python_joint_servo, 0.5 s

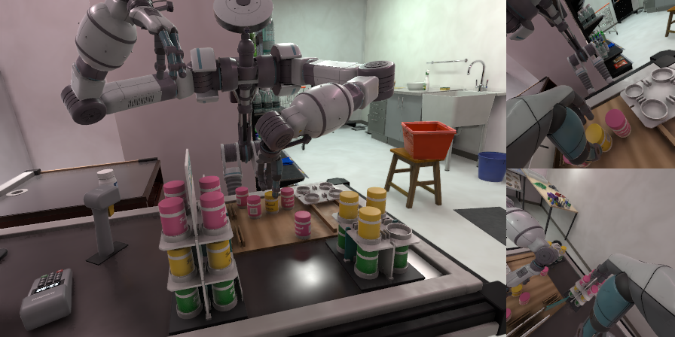R joints 93 62 -27 121 -96 99 -155, 599 -302 488, 0 0 -100, 91 41 0, 119, tips 21 -14 152, 30 130 154, 6 130 155. L joints 109 23 -101 95 119 -86 -106, 556 -30 96, -1 0 -100, 99 10 -1, 53, tips 22 -22 153, 30 -95 154, 6 -95 154. Torso joints 454. Camera 1427 -241 469, -93 17 -31, 20 98 -7
right.servo_j([1.622, 1.081, -0.478, 2.106, -1.673, 1.727, -2.708])
right.gripper.move(0.119)
right.move_thumb(0.021, -0.014, 0.152)
right.move_index(0.030, 0.130, 0.154)
right.move_middle(0.006, 0.130, 0.155)
left.servo_j([1.907, 0.395, -1.756, 1.655, 2.085, -1.510, -1.848])
left.gripper.move(0.053)
left.move_thumb(0.022, -0.022, 0.153)
left.move_index(0.030, -0.095, 0.154)
left.move_middle(0.006, -0.095, 0.154)
torso.move(0.454)

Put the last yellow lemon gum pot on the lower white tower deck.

right.servo_j([1.627, 1.080, -0.477, 2.105, -1.671, 1.730, -2.707])
left.servo_j([1.890, 0.387, -1.781, 1.638, 2.067, -1.485, -1.868])
torso.move(0.453)
